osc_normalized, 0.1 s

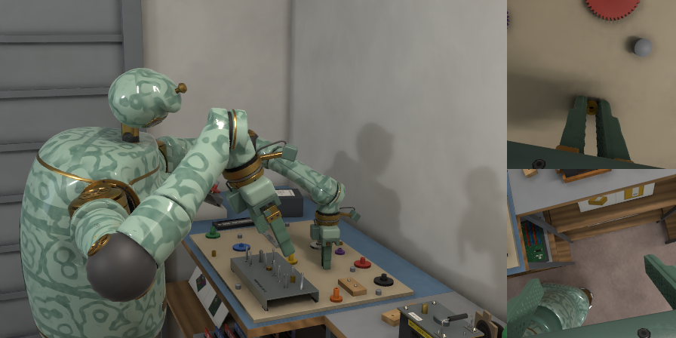R 399 -293 316, 39 14 -91, 34 -94 0, 110. L 568 271 25, 0 0 -100, 9 -100 0, 12. Base. Camera 361 -1271 680, 0 97 -24, 100 0 0

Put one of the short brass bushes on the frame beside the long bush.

[0.000, 0.000, 0.000, 0.000, 0.000, 0.000, -1.00, -0.001, -0.002, 0.045, 0.000, 0.000, 0.000, 1.00, 0.000, 0.000, 0.000]
